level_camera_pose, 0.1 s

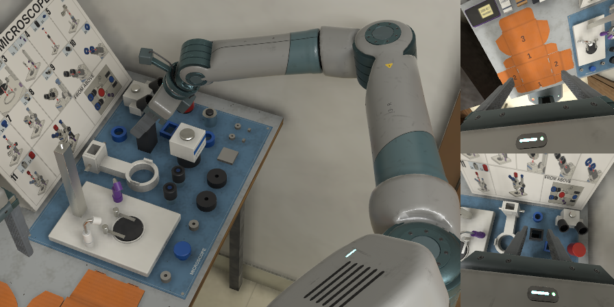R -182 1088 1001, -48 85 21, 39 0 92, 52. L -343 877 494, 0 100 0, 55 0 84, 128. Base. Camera 1969, 0 77 64, 100 0 0
R455772500452585521539500592052 L414719374500600500555500584128 B500500500

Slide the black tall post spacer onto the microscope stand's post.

R455777500452585521539499592052
